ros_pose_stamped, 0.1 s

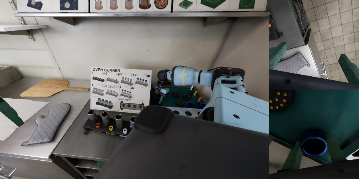R 298 -625 29, 3 17 -99, -98 17 0, 47. L 431 31 340, 0 0 -100, 0 100 0, 110. Base. Head -55 36. Camera 121 -72 536, 46 -66 -59, -82 -57 0
right_pose: {position: {x: 0.2979, y: -0.6254, z: 0.0285}, orientation: {x: -0.640, y: 0.763, z: 0.055, w: 0.066}}
right_gripper: {position: 0.0472}
left_pose: {position: {x: 0.4312, y: 0.0311, z: 0.3404}, orientation: {x: 0.000, y: 1.000, z: 0.000, w: 0.001}}
left_gripper: {position: 0.1100}
base: {forward: 0.0000, left: 0.0000, turn_left: 0.000}
head: {pan: -0.960, tilt: 0.629}

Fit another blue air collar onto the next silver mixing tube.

right_pose: {position: {x: 0.2923, y: -0.6208, z: 0.0515}, orientation: {x: -0.640, y: 0.763, z: 0.056, w: 0.066}}
right_gripper: {position: 0.0372}
base: {forward: -0.0001, left: 0.0001, turn_left: 0.000}
head: {pan: -0.958, tilt: 0.629}
